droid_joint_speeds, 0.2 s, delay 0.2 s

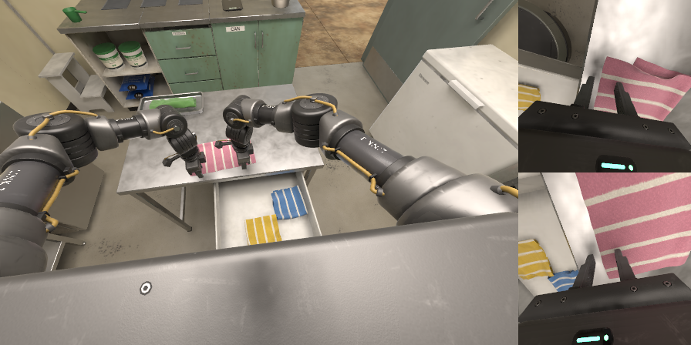R joints 72 -8 -101 49 -70 -10 51, 559 9 858, 5 1 -100, 99 10 5, 36. L joints 74 23 -103 80 -67 -13 63, 539 196 858, 3 0 -100, 99 12 3, 37. Torso joints 855. Base. Head -7 60. Camera 116 -8 1534, 49 -6 -87, -12 -99 0

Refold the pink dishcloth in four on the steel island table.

[-0.02, -0.02, -0.02, -0.05, 0.03, 0.01, -0.03, 0.67, -0.03, -0.01, -0.01, -0.05, 0.03, 0.00, -0.04, 0.66, 0.000, 0.000, 0.000, 0.00, 0.00, 0.00]
